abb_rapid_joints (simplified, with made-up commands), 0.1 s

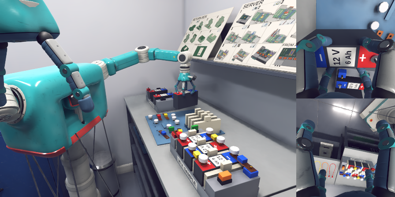R joints 122 88 -86 89 -61 115 121, 389 -418 1275, -1 0 -100, 0 100 0, 126, tips 0 -73 123, 72 0 123, 0 72 123, -72 0 123. L joints 88 74 -86 78 -77 85 -74, 522 436 1024, 0 1 -100, -9 -100 -1, 67, tips 0 40 122, 40 0 122, 0 -40 123, -40 0 123. Torso joints 460. Base. Camera 587 -578 1341, -27 91 -32, 96 26 -7
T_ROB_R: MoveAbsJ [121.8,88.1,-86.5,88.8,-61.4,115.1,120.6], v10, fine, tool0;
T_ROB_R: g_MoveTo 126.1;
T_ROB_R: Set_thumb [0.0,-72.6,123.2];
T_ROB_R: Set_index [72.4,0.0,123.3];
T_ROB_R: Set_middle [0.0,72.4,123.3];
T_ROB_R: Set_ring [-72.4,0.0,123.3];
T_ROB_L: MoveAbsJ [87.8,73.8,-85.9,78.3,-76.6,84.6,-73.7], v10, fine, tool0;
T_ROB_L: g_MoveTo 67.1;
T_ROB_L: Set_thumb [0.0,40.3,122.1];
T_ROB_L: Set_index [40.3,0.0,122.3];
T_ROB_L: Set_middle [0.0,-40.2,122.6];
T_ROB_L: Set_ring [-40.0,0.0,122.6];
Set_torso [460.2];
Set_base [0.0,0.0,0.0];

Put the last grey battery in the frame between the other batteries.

T_ROB_R: MoveAbsJ [121.7,88.5,-86.5,89.2,-61.4,115.0,120.5], v20, fine, tool0;
T_ROB_R: Set_index [72.3,0.0,123.3];
T_ROB_R: Set_middle [0.0,72.3,123.3];
T_ROB_R: Set_ring [-72.3,0.0,123.3];
T_ROB_L: MoveAbsJ [90.9,78.8,-84.8,82.4,-75.3,88.8,-59.5], v300, fine, tool0;
T_ROB_L: g_MoveTo 52.0;
T_ROB_L: Set_thumb [0.0,-1.0,101.5];
T_ROB_L: Set_index [-13.1,0.0,87.4];
T_ROB_L: Set_middle [0.0,13.4,87.6];
T_ROB_L: Set_ring [13.5,0.0,87.7];
Set_base [0.3,0.0,0.0];
